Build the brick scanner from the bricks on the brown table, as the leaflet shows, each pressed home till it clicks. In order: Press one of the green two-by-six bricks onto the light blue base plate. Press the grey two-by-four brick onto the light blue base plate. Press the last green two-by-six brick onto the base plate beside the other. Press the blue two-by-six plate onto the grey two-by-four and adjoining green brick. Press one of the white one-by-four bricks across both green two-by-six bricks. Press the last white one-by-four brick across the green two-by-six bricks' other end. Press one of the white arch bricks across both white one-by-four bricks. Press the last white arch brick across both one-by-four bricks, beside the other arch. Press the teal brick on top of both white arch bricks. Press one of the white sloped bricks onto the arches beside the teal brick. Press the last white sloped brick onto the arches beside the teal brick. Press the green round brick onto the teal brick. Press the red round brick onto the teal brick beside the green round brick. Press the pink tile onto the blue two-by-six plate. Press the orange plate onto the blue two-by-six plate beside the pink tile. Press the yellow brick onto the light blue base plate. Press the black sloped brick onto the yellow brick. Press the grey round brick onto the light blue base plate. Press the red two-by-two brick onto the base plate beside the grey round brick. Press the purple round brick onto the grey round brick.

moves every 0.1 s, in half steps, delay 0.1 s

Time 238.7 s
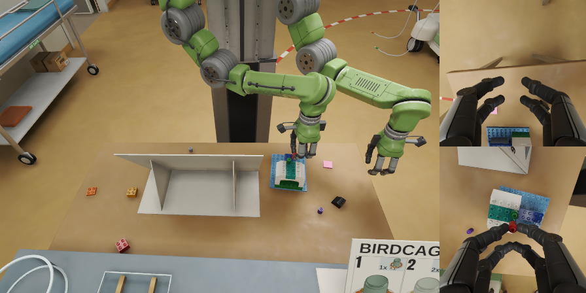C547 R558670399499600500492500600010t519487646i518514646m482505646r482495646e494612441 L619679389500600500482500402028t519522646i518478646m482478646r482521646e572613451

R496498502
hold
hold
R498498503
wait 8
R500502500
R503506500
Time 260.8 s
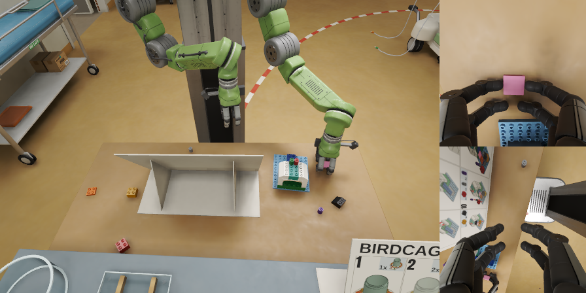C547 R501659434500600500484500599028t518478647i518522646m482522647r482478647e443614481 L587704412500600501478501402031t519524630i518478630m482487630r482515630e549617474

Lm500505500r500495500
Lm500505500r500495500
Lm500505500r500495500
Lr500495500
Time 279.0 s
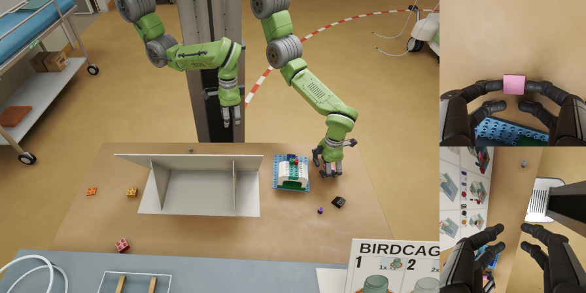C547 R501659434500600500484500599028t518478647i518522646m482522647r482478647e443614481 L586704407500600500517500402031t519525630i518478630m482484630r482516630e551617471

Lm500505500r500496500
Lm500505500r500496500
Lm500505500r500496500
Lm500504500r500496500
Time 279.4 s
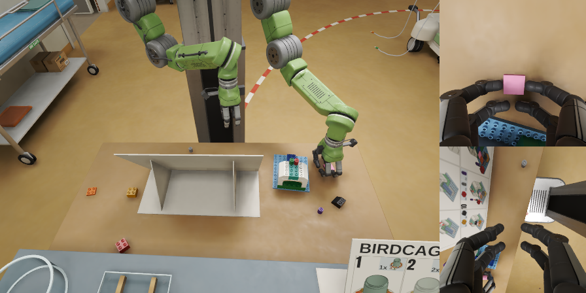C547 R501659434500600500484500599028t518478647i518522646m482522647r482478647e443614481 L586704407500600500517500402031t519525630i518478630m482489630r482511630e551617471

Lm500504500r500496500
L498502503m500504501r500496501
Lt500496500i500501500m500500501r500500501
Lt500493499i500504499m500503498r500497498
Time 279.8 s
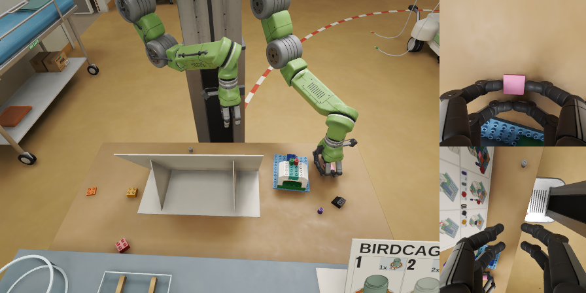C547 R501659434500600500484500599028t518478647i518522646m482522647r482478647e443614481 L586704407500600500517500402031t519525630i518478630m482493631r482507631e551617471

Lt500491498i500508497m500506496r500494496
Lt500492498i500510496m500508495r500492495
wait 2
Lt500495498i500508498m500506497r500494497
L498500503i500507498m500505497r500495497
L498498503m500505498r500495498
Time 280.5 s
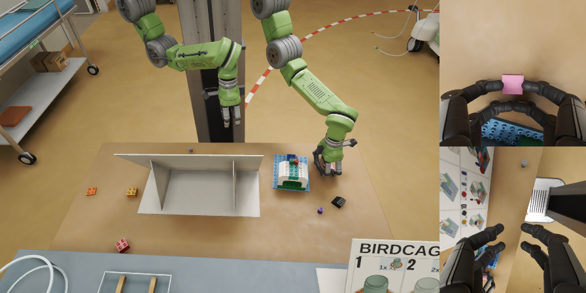C547 R501659434500600500484500599028t518478647i518522646m482522647r482478647e443614481 L586704407500600500517500401026t519520630i518479630m482494630r482506629e550617471

Lt500496499i500506498m500504498r500496498
L499498504
L500496503
L499496502
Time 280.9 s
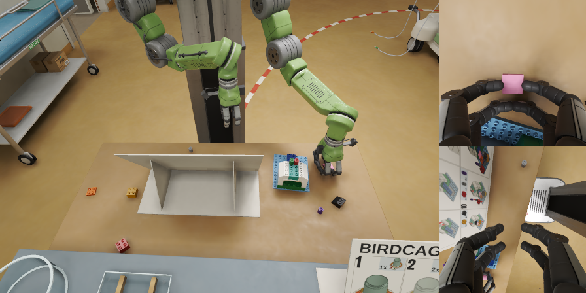C547 R501659434500600500484500599028t518478647i518522646m482522647r482478647e443614481 L586703407500600501517501401026t519520631i518479630m482494630r482506630e550617471

L499494502
L499494502i500505498
L500492500
L500488500i500506498
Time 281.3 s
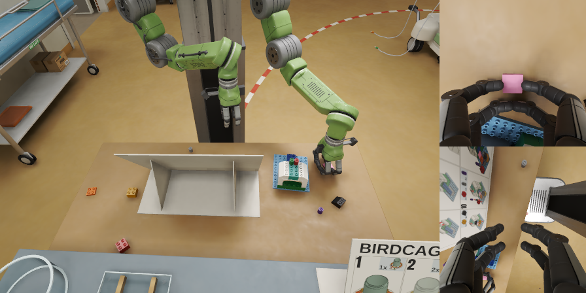C547 R501659434500600500484500599028t518478647i518522646m482522647r482478647e443614481 L586703407500600501517501402025t519520631i518479630m482494630r482506630e550617471

L499484502
L495472503
L489458504500506500500
L479450504498528499500
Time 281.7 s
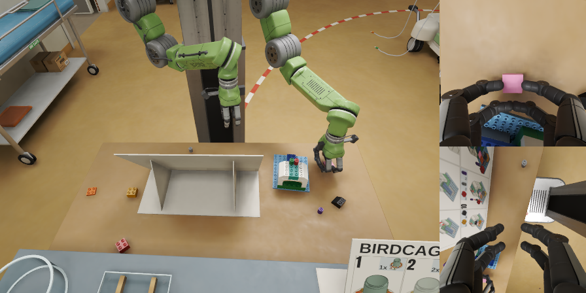C547 R501659434500600500484500599028t518478647i518522646m482522647r482478647e443614481 L586698407500600500517500401025t519520631i518479630m482494630r482506630e550617472

L467452507500554500500
L460454509500574500500
L460458509500586500500
L457462510502592501500
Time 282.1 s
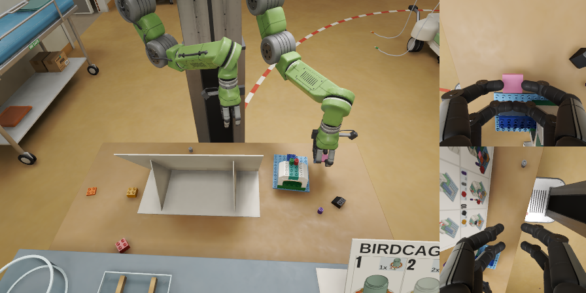C547 R501659434500600500484500599028t518478647i518522646m482522647r482478647e443614481 L579688408500600500476500403025t519520631i518479630m482494630r482506630e546616477

L457464510502592501500
L455464508500592500500
L454466510500592500500
L453468511502592501500
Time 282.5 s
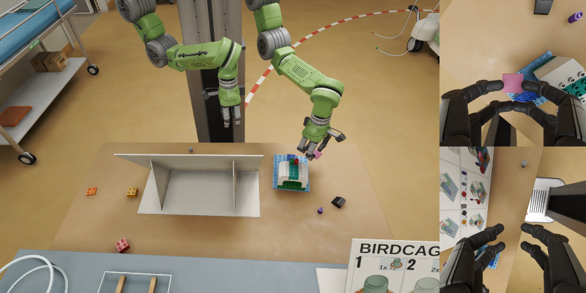C547 R501659434500600500484500599028t518478647i518522646m482522647r482478647e443614481 L570681410501600500421500439025t519520631i518479630m482494630r482506630e543615482

L450474512502592501500
L447494509500592503500i500505498
L449520511500584503500
L463550509500554500500
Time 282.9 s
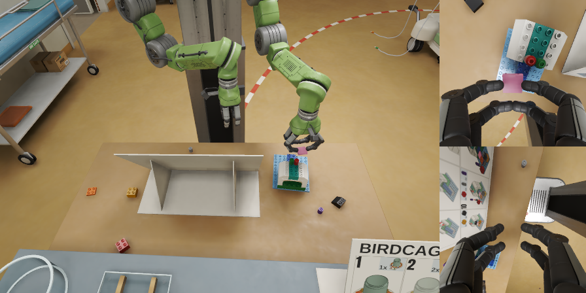C547 R501659434500600500484500599028t518478647i518522646m482522647r482478647e443614481 L560678412500600500400500500025t519520631i518479630m482494630r482506630e540613486

L479570507500522500500
L492566504
L497546500499500502500
L499522502
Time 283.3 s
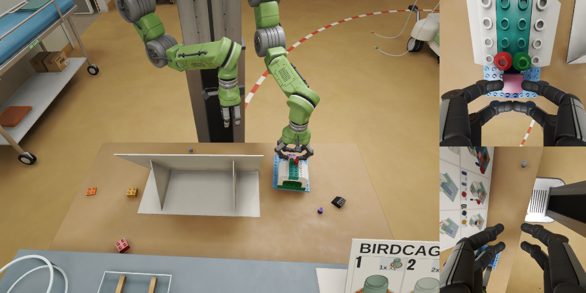C547 R501659434500600500484500599028t518478647i518522646m482522647r482478647e443614481 L556691413500600501401500517025t519520631i518479630m482494630r482506630e540615487

hold
hold
L499498502
hold
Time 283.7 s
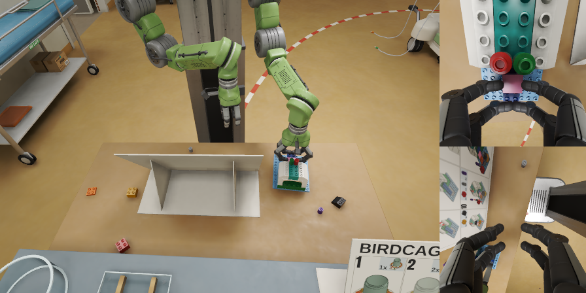C547 R501659434500600500484500599028t518478647i518522646m482522647r482478647e443614481 L556692413499600500401499517025t519520631i518479630m482494630r482506630e540615487

hold
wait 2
L500500500498502499500
L501502498
L501504498498502499500
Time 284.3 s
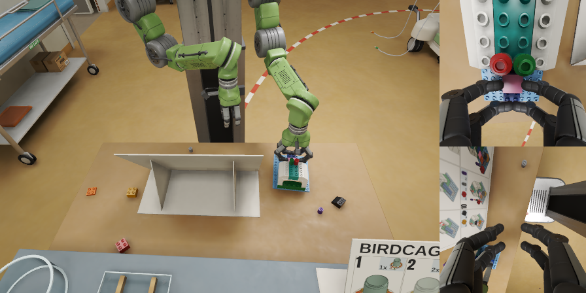C547 R501659434500600500484500599028t518478647i518522646m482522647r482478647e443614481 L556693413500600500402500518025t519520631i518479630m482494630r482506630e540615487

L500504500
L499506504
L499506504
L501504506
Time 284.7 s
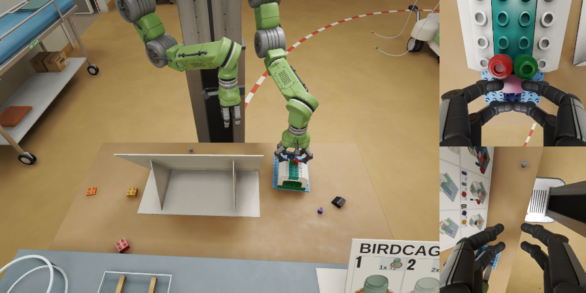C547 R501659434500600500484500599028t518478647i518522646m482522647r482478647e443614481 L556694412500600499402500518025t519520631i518479630m482494630r482506630e540616487

L501502506t500496497i500504499
hold
L502502501
L500502500
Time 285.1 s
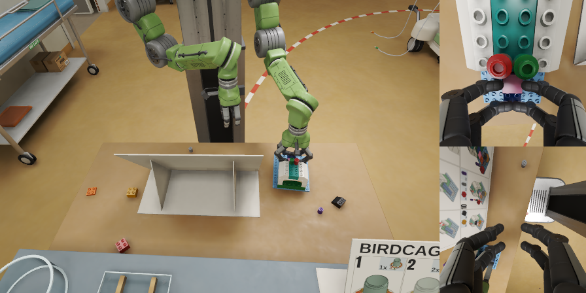C547 R501659434500600500484500599028t518478647i518522646m482522647r482478647e443614481 L556694413500600499402500518025t519520630i518479630m482494630r482506630e540616487

L498502499
L497502500
L496502502
L498502503
L499502504
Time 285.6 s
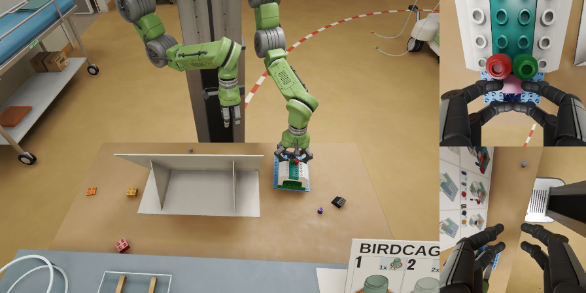C547 R501659434500600500484500599028t518478647i518522646m482522647r482478647e443614481 L556694413500600499402500518025t519519630i518478630m482494630r482506630e540616487

L500504503
L500506503
hold
hold
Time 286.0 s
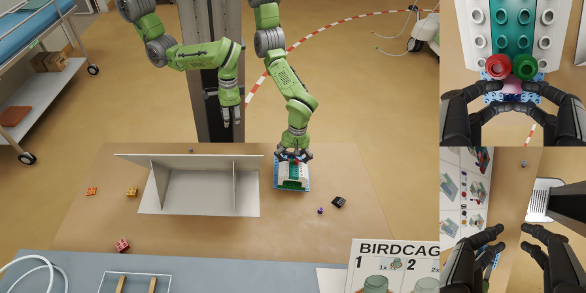C547 R501659434500600500484500599028t518478647i518522646m482522647r482478647e443614481 L556694413500600499402500518025t519519629i518478630m482494630r482506630e540616487

hold
L500506503t500495498i501509497m500506496r500494496
Lt500492497i501514495m500510494r500490494
L499510502r500489494
L499514502m500511494
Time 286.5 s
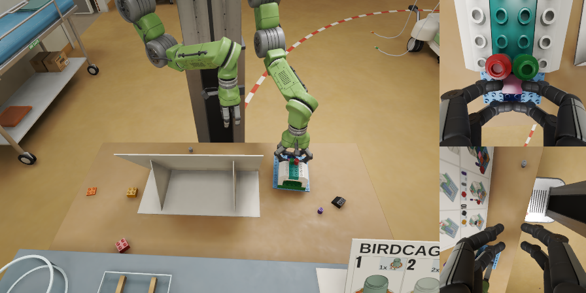C547 R501659434500600500484500599028t518478647i518522646m482522647r482478647e443614481 L556695413500600499402500518025t519520629i518478630m482494630r482506629e540616487

L500518503
L500522503
L500524503
L500522503
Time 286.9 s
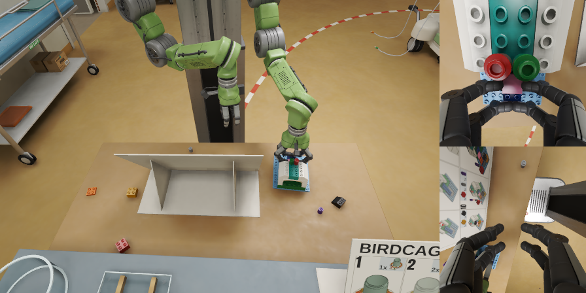C547 R501659434500600500484500599028t518478647i518522646m482522647r482478647e443614481 L556695412501600498402501518025t519520630i518478630m482494629r482506629e540616486

L500512503
L500504503
L500502503
hold
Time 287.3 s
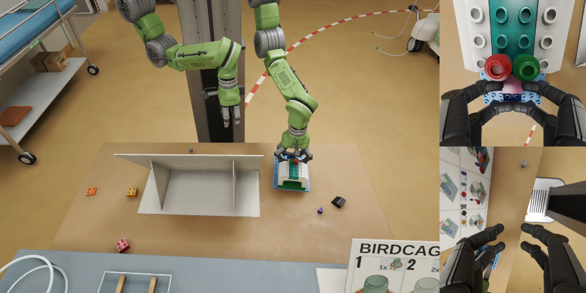C547 R501659434500600500484500599028t518478647i518522646m482522647r482478647e443614481 L556695412500600499402500518025t519520630i518479630m482495630r482506630e540616486

hold
L498502503t500493497i500510496m500508495r500492495
Lt500498499i500504499m500503499r500497499
L499502502t500501500i500499500m500499500r500501500
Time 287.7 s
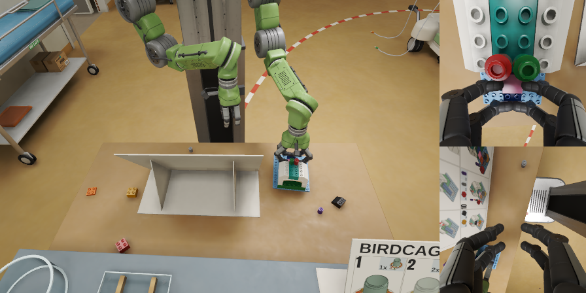C547 R501659434500600500484500599028t518478647i518522646m482522647r482478647e443614481 L556695413500600499402500518025t519520630i518479630m482495630r482506630e540616487

Lt500502500
Lt500503500i500498500m500498500r500502500
Lt500503500i500497500m500497500r500503500
L500500503t500505500i500493500m500492501r500508501
Lt500509501i500489503m500478501r500522501
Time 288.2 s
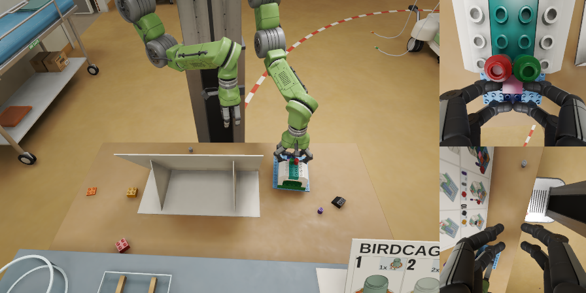C547 R501659434500600500484500599028t518478647i518522646m482522647r482478647e443614481 L556695413500600499402500518031t519523630i518476630m482493629r482509629e540616486

Lt500507500m500473500r500525500
L499498502t499502500i500496501m500476499r500523499
L500496500i500501498m500491500r500507500
L500490500i500503498m500502501r500498501
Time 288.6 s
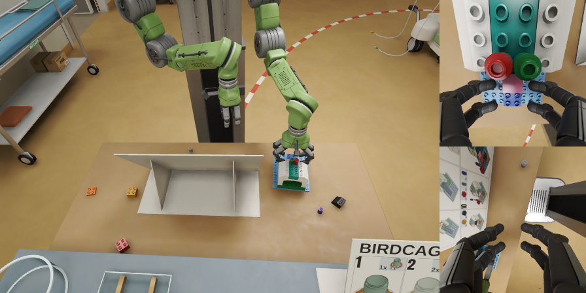C547 R501659434500600500484500599028t518478647i518522646m482522647r482478647e443614481 L556695413500600500402500518047t519530630i518467633m482466629r482534629e540616487

L500482500t500499500i500504498m500506501r500494501
L500474503502498501500
L500480503i500502500m500503500
hold
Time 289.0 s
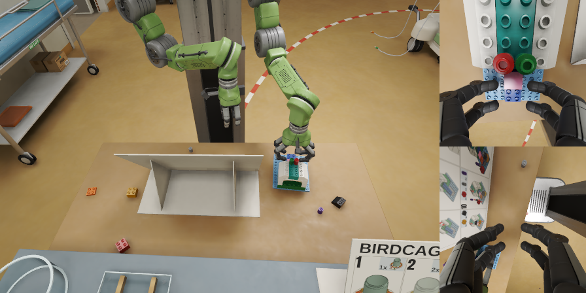C547 R501659434500600500484500599028t518478647i518522646m482522647r482478647e443614481 L557691413500600500402500517042t518529630i518471630m482471630r482529630e540615487

hold
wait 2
L499500502t500498500i500503500m500503500r500498500
L499502502t500495500i500505500m500505500r500495500
Li500505500
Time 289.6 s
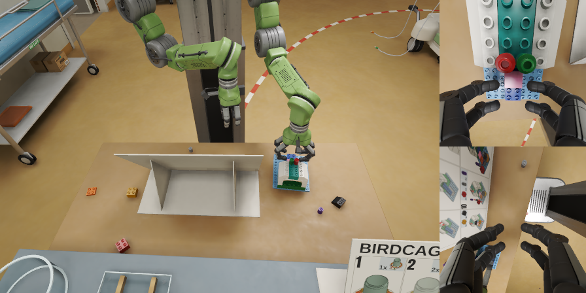C547 R501659434500600500484500599028t518478647i518522646m482522647r482478647e443614481 L557691413500600500401500517039t518528630i518473631m482473630r482528630e540615487

L499502502t500497500i500505500m500505500r500495500
L499502502t500498500i500505500m500505500r500495500
L499502502t500498500i500505500m500505500r500495500
L499502502t500497500i500505500m500505500r500495500
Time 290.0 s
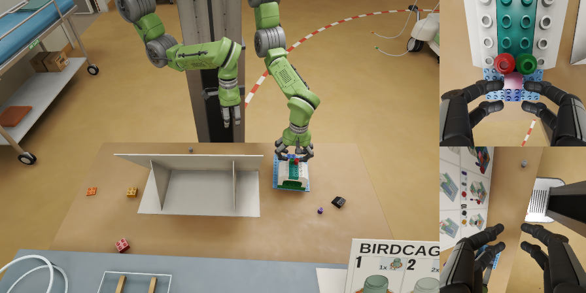C547 R501659434500600500484500599028t518478647i518522646m482522647r482478647e443614481 L557692413500600500401500517028t518523631i518479631m482479630r482522630e540615487

L499504502t500497500i500505500m500505500r500495500
L499508502t500496500i500505500m500505500r500495500
L499510502t500496500i500505500m500505500r500495500
L499512502t500496500i500505500m500505500r500495500
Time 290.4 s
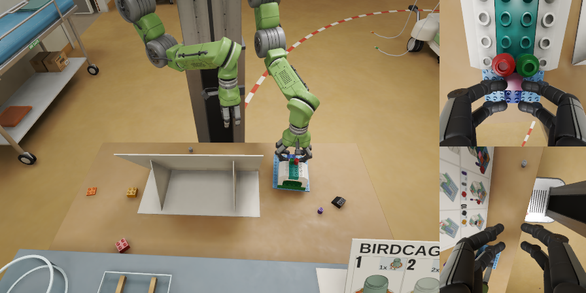C547 R501659434500600500484500599028t518478647i518522646m482522647r482478647e443614481 L557693413500600500401500517018t518519631i518485631m482485630r482516630e540616486

L500514503t500496500i500504500m500504500r500495500
L500516503t500496500m500503500
L499520504t500496500
L499520504t500497501
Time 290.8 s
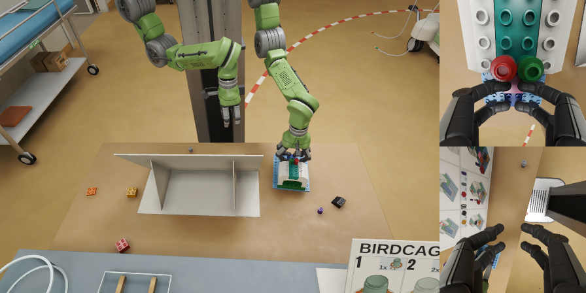C547 R501659434500600500484500599028t518478647i518522646m482522647r482478647e443614481 L557695412500600499402500517007t518513629i518490629m482489630r482511630e540616486

Lt500498502
L499508507503500500500t500501501i500501501m500503499r500497499
L499502507t500498500i500506499m500508497r500492497
L499500504t500495498i500510496m500511494r500489494
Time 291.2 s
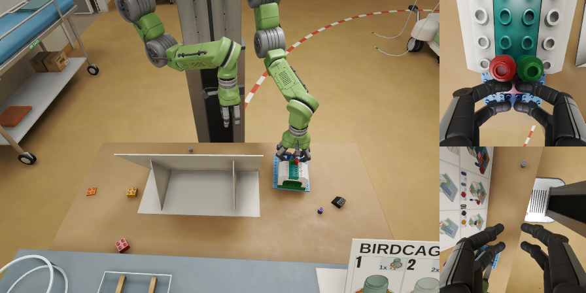C547 R501659434500600500484500599028t518478647i518522646m482522647r482478647e443614481 L557695412500600499402500517003t518510628i518492628m482491630r482509629e540616486

Li500509496
Lt500497500i500504499m500505497r500495497
Lt500502503i500494504m500496502r500504502
hold
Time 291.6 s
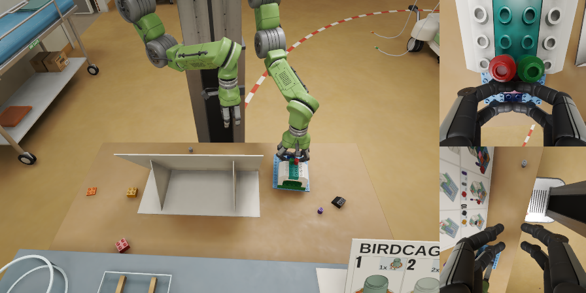C547 R501659434500600500484500599028t518478647i518522646m482522647r482478647e443614481 L557695413500600500402500517000t518508628i518496628m482494629r482506629e540616486

hold
Lt500502502i500496502
L500500500i500496502
Lt500502502i500495502
L499500502t500502502i500496502
